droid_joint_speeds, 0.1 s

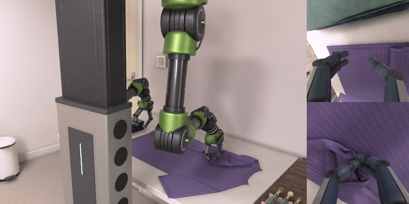R joints -9 -16 110 -33 -69 -121, 407 -225 22, 2 1 -100, -72 70 -1, 0, tips 0 -1 140, 12 3 143, -12 6 144. L joints 7 2 104 14 -90 154, 456 248 86, -33 5 -94, 86 -39 -32, 44, tips 0 31 146, 12 -29 147, -12 -30 147. Torso joints 671. Base. Camera -679 -652 590, 79 57 -25, 59 -81 1

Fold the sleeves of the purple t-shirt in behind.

[-0.02, -0.07, 0.10, -0.03, 0.04, -0.01, 1.00, 0.000, 0.000, 0.000, 0.000, 0.000, 0.000, 0.000, -0.012, 0.003, 0.00, 0.00, 0.00, 0.00, 0.00, 0.00, 0.65, 0.000, 0.000, 0.000, 0.000, 0.000, 0.000, 0.000, 0.000, 0.000, 0.000, 0.000, 0.000, 0.00]
